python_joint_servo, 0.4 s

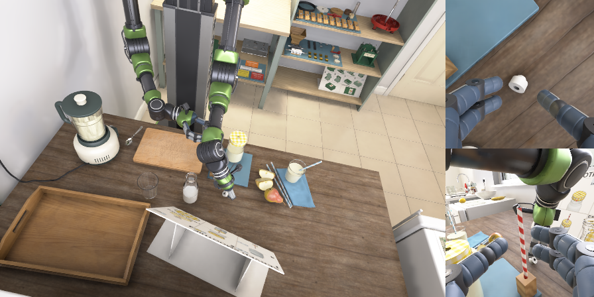R joints -32 3 78 95 -59 -11, 502 204 184, 63 77 0, 77 -63 0, 25, tips 0 -22 146, 12 21 147, -12 21 147. L joints 3 31 53 -37 -65 -134, 654 334 53, -19 16 -97, 72 69 -3, 37, tips 0 28 145, 12 -27 147, -12 -27 147. Torso joints 666. Base. Camera 1220 290 1010, -63 0 -78, -15 98 12
right.servo_j([-0.557, 0.058, 1.357, 1.663, -1.033, -0.185])
right.gripper.move(0.025)
right.move_thumb(0.000, -0.022, 0.146)
right.move_index(0.012, 0.021, 0.147)
right.move_middle(-0.012, 0.021, 0.147)
left.servo_j([0.051, 0.545, 0.921, -0.650, -1.130, -2.341])
left.gripper.move(0.037)
left.move_thumb(0.000, 0.028, 0.145)
left.move_index(0.012, -0.027, 0.147)
left.move_middle(-0.012, -0.027, 0.147)
torso.move(0.666)
base.move(0.000, 0.000, 0.000)

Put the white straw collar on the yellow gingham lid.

right.gripper.move(0.026)
left.servo_j([0.074, 0.463, 1.079, -0.379, -1.011, -2.878])
left.move_thumb(0.000, 0.028, 0.146)
left.move_middle(-0.012, -0.026, 0.147)
